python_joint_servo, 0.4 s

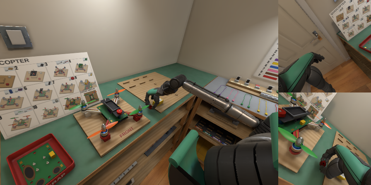R joints 135 116 -123 113 75 -60 3, 408 -504 906, 0 0 -100, 100 -2 0, 14, tips 15 32 123, 24 59 125, 5 63 125, -10 41 58, -21 41 52. L joints 52 75 -14 130 74 -94 42, 432 286 1086, 1 0 -100, -100 1 -1, 96, tips 15 12 123, 21 -106 124, 4 -106 125, -13 -107 122, -28 -104 102. Torso joints 230. Base. Head -46 26. Camera 128 -66 1303, 56 -64 -52, -71 -70 10
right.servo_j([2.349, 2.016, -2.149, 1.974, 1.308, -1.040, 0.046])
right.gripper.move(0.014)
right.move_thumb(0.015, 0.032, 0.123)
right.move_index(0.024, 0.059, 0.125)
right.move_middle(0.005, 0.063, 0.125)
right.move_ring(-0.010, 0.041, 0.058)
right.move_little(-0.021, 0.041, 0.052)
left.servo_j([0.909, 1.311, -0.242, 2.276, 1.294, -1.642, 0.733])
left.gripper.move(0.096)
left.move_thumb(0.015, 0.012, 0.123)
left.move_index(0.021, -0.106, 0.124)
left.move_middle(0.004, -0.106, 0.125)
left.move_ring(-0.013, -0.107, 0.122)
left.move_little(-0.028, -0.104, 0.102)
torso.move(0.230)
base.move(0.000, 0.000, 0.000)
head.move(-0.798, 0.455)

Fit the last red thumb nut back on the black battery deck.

right.servo_j([2.380, 1.991, -2.055, 1.980, 1.365, -1.155, 0.036])
right.gripper.move(0.000)
right.move_thumb(0.016, 0.050, 0.117)
right.move_index(0.022, 0.050, 0.122)
right.move_middle(0.005, 0.054, 0.121)
right.move_ring(-0.011, 0.042, 0.057)
right.move_little(-0.021, 0.042, 0.052)
left.servo_j([0.913, 1.310, -0.242, 2.275, 1.295, -1.645, 0.733])
head.move(-0.796, 0.455)
